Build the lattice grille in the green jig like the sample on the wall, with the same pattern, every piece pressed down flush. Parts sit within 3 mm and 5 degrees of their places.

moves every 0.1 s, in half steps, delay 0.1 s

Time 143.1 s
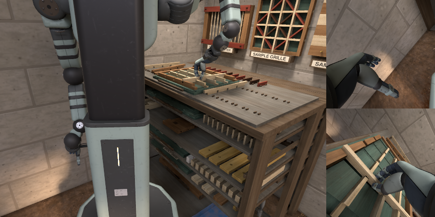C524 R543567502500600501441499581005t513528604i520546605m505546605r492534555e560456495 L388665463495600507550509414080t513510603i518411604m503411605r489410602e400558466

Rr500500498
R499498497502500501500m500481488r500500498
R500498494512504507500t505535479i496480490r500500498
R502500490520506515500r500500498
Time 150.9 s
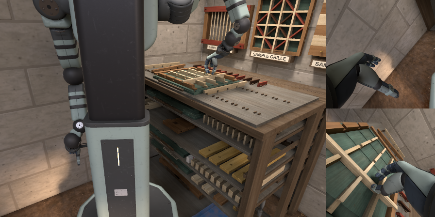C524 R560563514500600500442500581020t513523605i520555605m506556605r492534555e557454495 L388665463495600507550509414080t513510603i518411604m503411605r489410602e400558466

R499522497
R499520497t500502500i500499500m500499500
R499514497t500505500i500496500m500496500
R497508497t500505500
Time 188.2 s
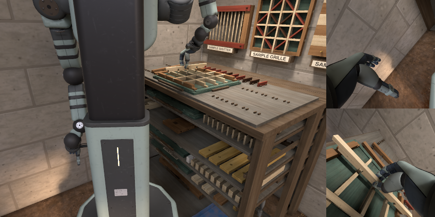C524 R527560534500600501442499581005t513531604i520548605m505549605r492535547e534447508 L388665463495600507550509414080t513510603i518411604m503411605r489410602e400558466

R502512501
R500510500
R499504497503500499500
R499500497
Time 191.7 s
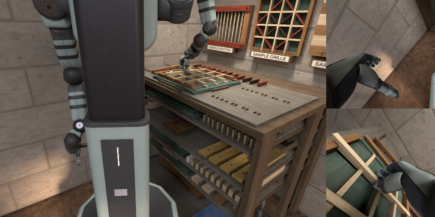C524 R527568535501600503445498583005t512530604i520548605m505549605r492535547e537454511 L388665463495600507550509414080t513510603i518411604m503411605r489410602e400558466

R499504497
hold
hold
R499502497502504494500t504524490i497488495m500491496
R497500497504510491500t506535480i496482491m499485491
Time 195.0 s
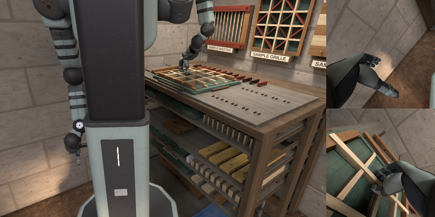C524 R527569535506600505449499586022t512522605i520555605m504557605r492534553e536455512 L388665463495600507550509414080t513510603i518411604m503411605r489410602e400558466

R498478499r500500502
R496472505497500503500
R493472512495500507500
R491484516495500507500
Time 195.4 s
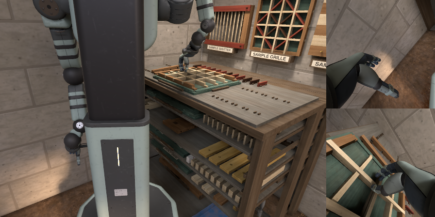C524 R526564536504600503449499586020t513523604i520555605m505556605r492534555e534451511 L388665463495600507550509414080t513510603i518411604m503411605r489410602e400558466

R491496516495500507500
R494506508
R499512502
R499514497
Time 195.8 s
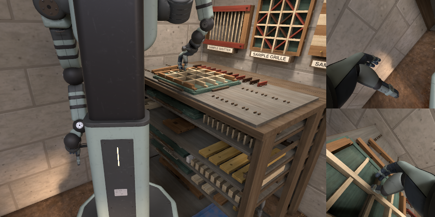C524 R525564539500600500449500586020t513523604i520555605m505556605r492534555e532450511 L388665463495600507550509414080t513510603i518411604m503411605r489410602e400558466

R499516497
R498518499
R501522498
R501524498
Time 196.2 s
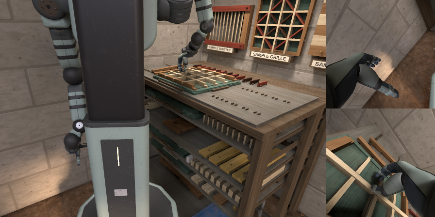C524 R525566539500600501449499586020t512523604i520555605m505555605r492534555e533453512 L388665463495600507550509414080t513510603i518411604m503411605r489410602e400558466

hold
Rt502500501
hold
R503522499t503501502
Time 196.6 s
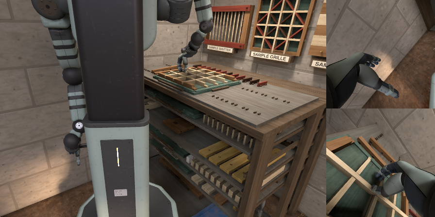C524 R525566539500600500449500586020t511522604i520555605m505555605r492534555e532453512 L388665463496600507550509414080t513510603i518411604m503411605r489410602e400558466

R503512499
R503500499t503500501i500502500m500501500
R500480500
R495460507i500501500
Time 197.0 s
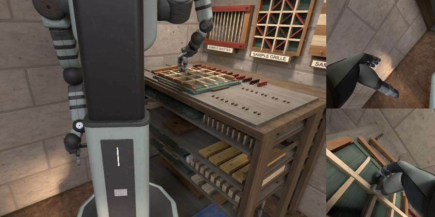C524 R525566540500600499449501586021t513523605i520556605m505556605r492534555e532452512 L388665463495600507550508414080t513510603i518411604m503411605r489410602e400558466

R477456530502496501500t500499500
R461466553502494501500t499500500
R452486569500492500500
R453502572500492500500
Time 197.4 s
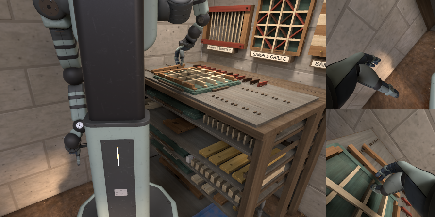C524 R519558548500600500446499584022t514522605i520557605m505556605r492534555e526446510 L388665463495600507550509414080t513510603i518411604m503411605r489410602e400558466

R461516558500494500500
R473524539500496500500
R485526520
R493522508503498499500
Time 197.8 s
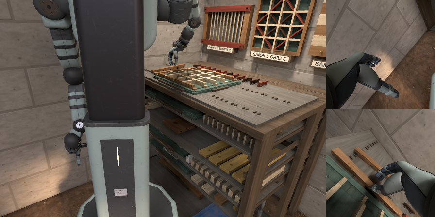C524 R512562560499600499443500582022t513522605i520557605m505556605r492534555e520451515 L388665463495600507550508414080t513510603i518411604m503411605r489410602e400558466

R497512501
hold
hold
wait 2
R501502498
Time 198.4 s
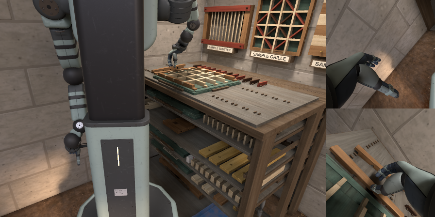C524 R511564561500600500442500582022t513522605i520557605m505556605r492534555e519454517 L388665463495600507550509414080t513510603i518411604m503411605r489410602e400558466

R500506500
R500508500499500502500
R500506500
R501504498
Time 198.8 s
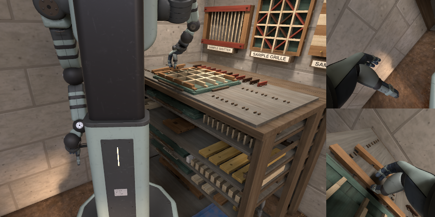C524 R512566561499600500442499582022t513522605i520557605m505556605r492534555e520455517 L388665463495600507550509414080t513510603i518411604m503411605r489410602e400558466

hold
R499498497502500501500
hold
hold
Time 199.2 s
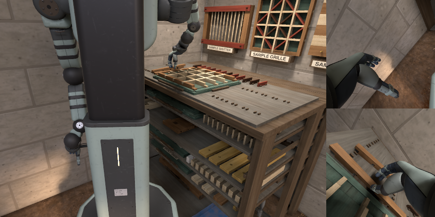C524 R512566561499600501442499582022t513522605i520557605m505556605r492534555e520456518 L388665463495600507550509414080t513510603i518411604m503411605r489410602e400558466

R501500498
R501502498
R499506497
R499508497500498500500
R501512498
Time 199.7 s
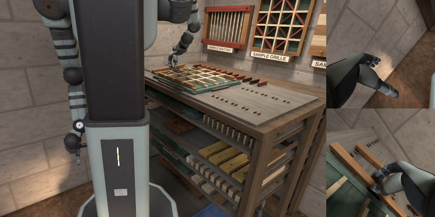C524 R512567561499600501442499582022t513522605i520557605m505556605r492534555e521457518 L388665463495600507550509414080t513510603i518411604m503411605r489410602e400558466

R501514498
R499512497
R499510497
R499508497
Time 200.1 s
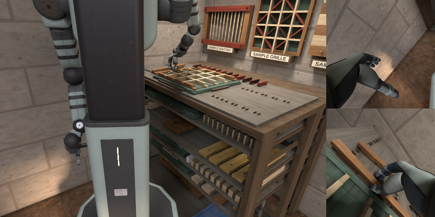C524 R512570561499600501441499581022t513522605i520557605m505556605r492534555e521459519 L388665463495600507550509414080t513510603i518411604m503411605r489410602e400558466

R499506497
Rt499498500
hold
Rt499502500i500498500m500498500
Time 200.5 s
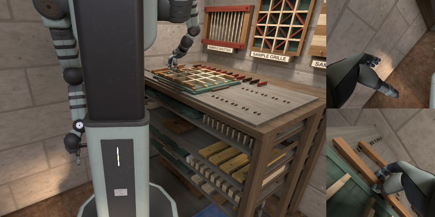C524 R512572561499600501441499581020t513524605i520557605m505556605r492534555e521460519 L388665463495600507550509414080t513510603i518411604m503411605r489410602e400558466

Rt500505500i500495500m500495500
Rm500495500
Rt500501500
Rt501508497i499497499m500497498
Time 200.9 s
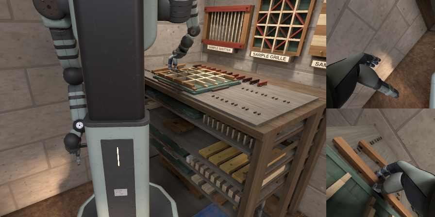C524 R512572561499600500441499581015t513525605i520553606m505553606r492534555e521460519 L388665463495600507550509414080t513510603i518411604m503411605r489410602e400558466

Rt501516495i499494498m500494497r500500498
Rt502521492i499491497m500491496
Rr500500497
Ri498490497m499490496
Rr500500498
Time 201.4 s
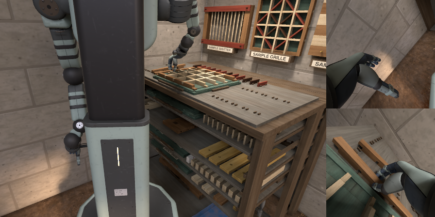C524 R512572561499600501442499581013t513528604i520553605m506553605r492534553e521460519 L388665463495600507550509414080t513510603i518411604m503411605r489410602e400558466

Rr500500498
R498496499
R499486497r500500498
R499472497
R499454497r500501498
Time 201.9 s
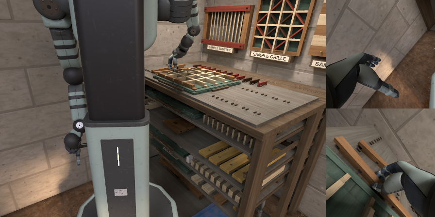C524 R512571561499600501441499581013t513528604i519553605m505553605r492534550e521459519 L388665463495600507550509414080t513510603i518411604m503411605r489410602e400558466

R502440494501500498500
R507438477502500496500
R511448461502502496500r500501499e490452472
R516474455502502494500
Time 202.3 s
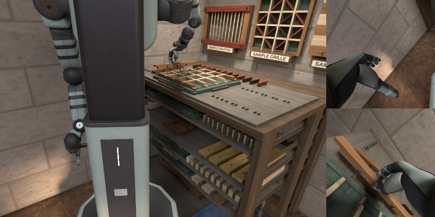C524 R512559559500600501441499581013t513528604i519553605m505553605r492535548e520449514 L388665463495600507550509414080t513510603i518411604m503411605r489410602e400558466

R516504455502500494500
R510518471
R505520489
R502512496
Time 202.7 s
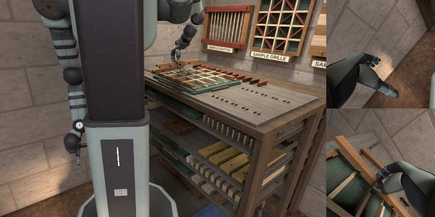C524 R516558551503600502442500581013t513528604i519553605m505553605r492536547e520446512 L388665463495600507550509414080t513510603i518411604m503411605r489410602e400558466

R499502497
hold
hold
R499504497501496503500
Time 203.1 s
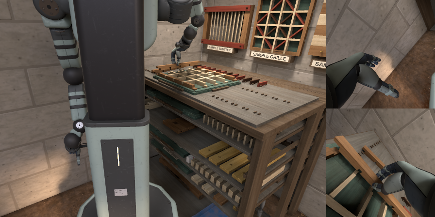C524 R516560551503600502442500581013t513528604i519553605m505553605r492536547e521448513 L388665463495600507550509414080t513510603i518411604m503411605r489410602e400558466

R499510497502494505500
R501514498503496503500
R501514498
R499514497
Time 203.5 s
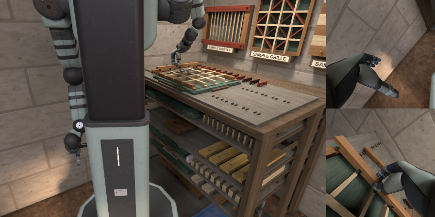C524 R516562551500600503439498580013t513528604i519553605m505553605r492536547e524450514 L388665463495600507550509414080t513510603i518411604m503411605r489410602e400558466

R497514497
R499512497504500502500
R502508496507500505500
R502506494
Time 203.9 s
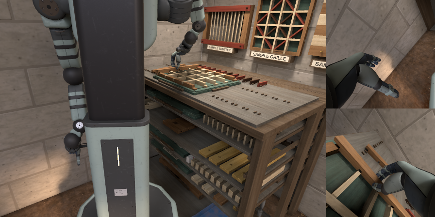C524 R516565551500600505439496580013t513528604i519553605m505553605r492536547e525454515 L388665463495600507550509414080t513510603i518411604m503411605r489410602e400558466

R503504493
R500502496
R499504497
R498506499
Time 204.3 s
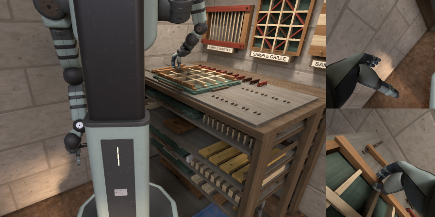C524 R516567550498600506440494579013t513528604i519553606m505553605r492536547e527455516 L388665463495600507550509414080t513510603i518411604m503411605r489410602e400558466

R498506499
R498504499498500499500
hold
hold
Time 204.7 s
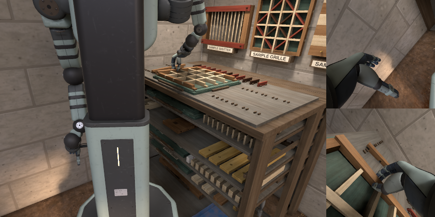C524 R516568550498600506440494580013t513528604i519553605m505553605r492536547e527456516 L388665463495600507550509414080t513510603i518411604m503411605r489410602e400558466

R500496500t502523491i499488496m500488495
R500494500t502522491m500489495
R500494500t500508498i499496499m500496499
Rt499500500i499501500m499501500
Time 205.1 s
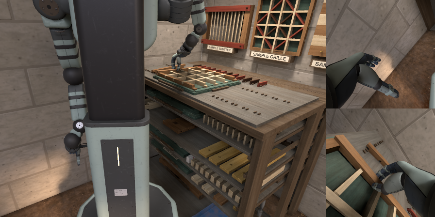C524 R516568550499600505440495580013t513528604i520553605m506553605r492536547e527456516 L388665463495600507550509414080t513510603i518411604m503411605r489410602e400558466

Rt500499500
Ri500501500m500501500
Rt500500499i500501500m500501500
Rt500498500i500503500m500503500
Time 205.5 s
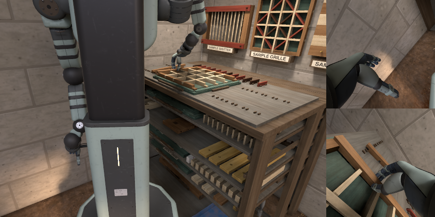C524 R516567551499600506440495579017t513525605i519555606m505554606r492536547e527456516 L388665463495600507550509414080t513510603i518411604m503411605r489410602e400558466

Rt500494500i500506500m500506500r500499502
Rt500494500i500504500r500499504
Rt500496500r500498505
Rr500499505
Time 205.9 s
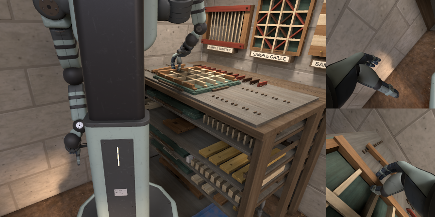C524 R516567551499600506440495579027t513520604i519559606m505560606r492535550e527456516 L388665463495600507550509414080t513510603i518411604m503411605r489410602e400558466

hold
R499496497m500499499r500500503
R499490497
R498482499
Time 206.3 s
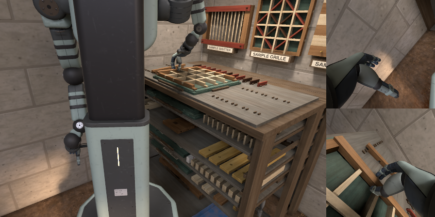C524 R516567551499600505440495579028t513519605i519559606m505560605r492534555e527455516 L388665463495600507550509414080t513510603i518411604m503411605r489410602e400558466

R493476506498500499500
R488476514496500498500
R483486519494500498500
R483500519494500498500
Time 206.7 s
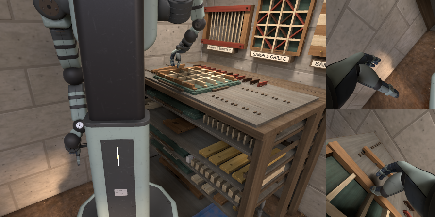C524 R515562553499600504439497579028t513519605i519559606m505559605r492534556e524451514 L388665463495600507550509414080t513510603i518411604m503411605r489410602e400558466

R489508511496500498500
R497510501
R501514498
R501520498
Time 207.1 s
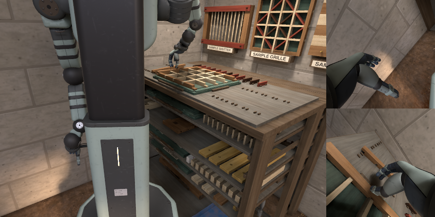C524 R513564555500600501439499580028t513519605i519559606m505559605r492534556e521452516 L388665463495600507550509414080t513510603i518411604m503411605r489410602e400558466

R499524497
R499524497
R501524498
hold
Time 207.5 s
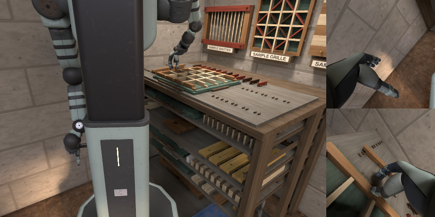C524 R512566555500600501440499580029t511518604i519559606m505559605r492534556e521455517 L388665463495600508550509414080t513510603i518411604m503411605r489410602e400558466

R503524497t501502501
hold
R503522497t502503501
R503514497501500503500
R503502497m500501500
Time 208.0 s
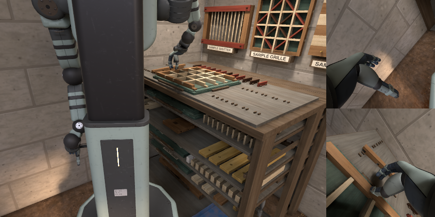C524 R512566555501600500440500580029t512518605i519559606m505559605r492534556e521455517 L388665463496600507550509414080t513510603i518411604m503411605r489410602e400558466

R502480501
R496458509504498502500
R484454534502492501500t500500499
R470466563500486500500t499499499
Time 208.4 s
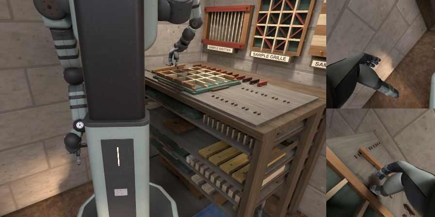C524 R512561558500600501438499579027t513520605i519559606m505560605r492534556e521451515 L388665464495600507550509414080t513510603i518411604m503411605r489410602e400558466

R465486581500484500500
R468504584500484500500
R474518569500486500500
R481526546500490500500
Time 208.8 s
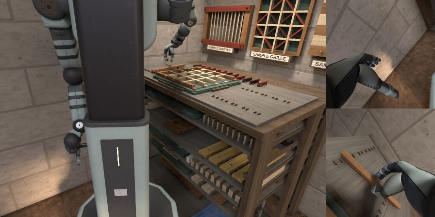C524 R505559575500600500429500571028t513519604i519559606m505560605r492534556e517455518 L388665463495600507550508414080t513510603i518411604m503411605r489410602e400558466

R488526523
R495522507
R497512501502500501500
hold
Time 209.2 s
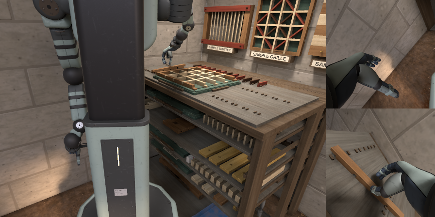C524 R503565580500600500427500569028t513519604i519559606m505560605r492534556e517464521 L388665463495600507550509414080t513510603i518411604m503411605r489410602e400558466

R499498497
hold
R499500497
R501506498
R501512498502500501500
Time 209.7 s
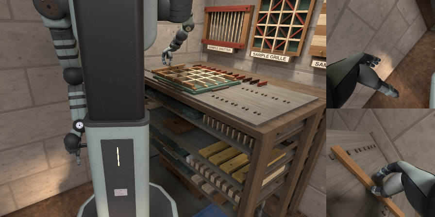C524 R503565580500600500427500569028t513519604i519559606m505560605r492534556e517464522 L388665463495600507550509414080t513510603i518411604m503411605r489410602e400558466

R501522498
R501530498501500503500t500501500i501497499m500499500
R501526498t500504500i501494499m500496500
R500518500i500495500
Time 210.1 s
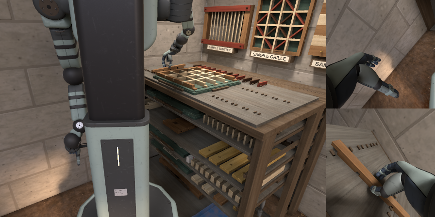C524 R504570580498600501427498569027t513520604i520558605m505560605r492534556e518468523 L388665463495600507550509414080t513510603i518411604m503411605r489410602e400558466

R498508499t500504500i500496500m500496500
R499502497t500503500i500496500m500496500
Rt500503500i500495500m500496500
Rt500501500i500498500m500496500
